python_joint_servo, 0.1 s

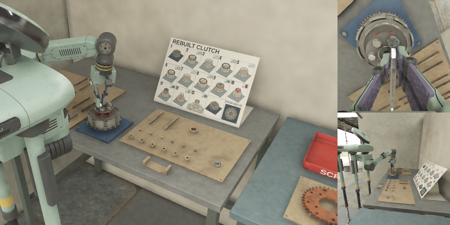R joints -80 111 63 124 60 109 68, 541 101 120, -6 16 -99, -87 47 13, 10. Torso joints 585. Base. Camera -301 -855 856, 68 50 -53, 61 -79 3
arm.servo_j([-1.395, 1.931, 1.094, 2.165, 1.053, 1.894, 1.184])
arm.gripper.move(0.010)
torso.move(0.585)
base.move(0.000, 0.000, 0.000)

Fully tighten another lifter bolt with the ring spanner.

arm.servo_j([-1.381, 1.905, 1.054, 2.205, 1.107, 1.871, 1.669])
arm.gripper.move(0.000)
